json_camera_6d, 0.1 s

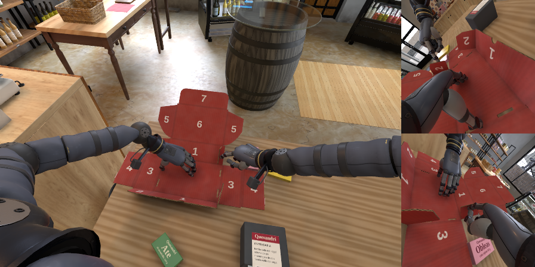R 131 123 714, -8 56 83, -64 -66 38, 0, tips 32 78 94, 29 111 121, 5 40 64, -10 37 59, -22 38 55. L -90 146 766, 4 64 77, -98 -12 15, 96, tips 16 13 122, 21 -106 124, 4 -107 125, -13 -107 122, -28 -104 102. Base. Head 20 50. Camera 1494, 0 -65 -76
{"right": {"position": [0.131, 0.123, 0.714], "rotation": [-0.762, 0.499, -0.413, -0.642, -0.663, 0.385], "gripper": 0.000, "thumb": [0.032, 0.078, 0.094], "index": [0.029, 0.111, 0.121], "middle": [0.005, 0.040, 0.064], "ring": [-0.010, 0.037, 0.059], "little": [-0.022, 0.038, 0.055]}, "left": {"position": [-0.090, 0.146, 0.766], "rotation": [-0.188, 0.762, -0.620, -0.982, -0.123, 0.147], "gripper": 0.096, "thumb": [0.016, 0.013, 0.122], "index": [0.021, -0.106, 0.124], "middle": [0.004, -0.107, 0.125], "ring": [-0.013, -0.107, 0.122], "little": [-0.028, -0.104, 0.102]}, "base": [0.000, 0.000, 0.000], "head": [0.349, 0.872]}

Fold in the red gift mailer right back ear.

{"right": {"position": [0.167, 0.145, 0.701], "rotation": [-0.651, 0.580, -0.490, -0.749, -0.597, 0.289], "gripper": 0.000, "thumb": [0.032, 0.078, 0.094], "index": [0.029, 0.110, 0.122], "middle": [0.005, 0.040, 0.064], "ring": [-0.010, 0.038, 0.059], "little": [-0.021, 0.037, 0.055]}, "left": {"position": [-0.093, 0.159, 0.778], "rotation": [-0.200, 0.750, -0.631, -0.980, -0.141, 0.143], "gripper": 0.089, "thumb": [0.012, 0.006, 0.123], "index": [0.021, -0.106, 0.124], "middle": [0.005, -0.096, 0.127], "ring": [-0.013, -0.107, 0.122], "little": [-0.028, -0.104, 0.102]}, "base": [0.000, 0.000, 0.000], "head": [0.349, 0.872]}
